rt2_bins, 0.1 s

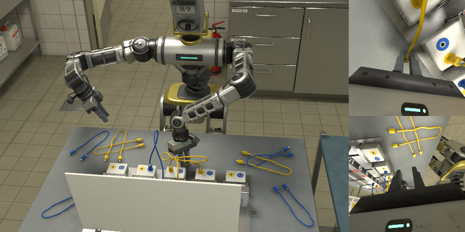R 379 -320 202, -9 47 -88, -98 -18 1, 28. L 435 18 21, 17 14 -98, 65 -76 0, 15. Base. Camera 1820 221 1240, -81 -14 -57, -15 99 -4

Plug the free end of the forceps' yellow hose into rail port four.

0 128 128 128 128 128 128 190 128 128 129 128 128 128 254 128 128 128
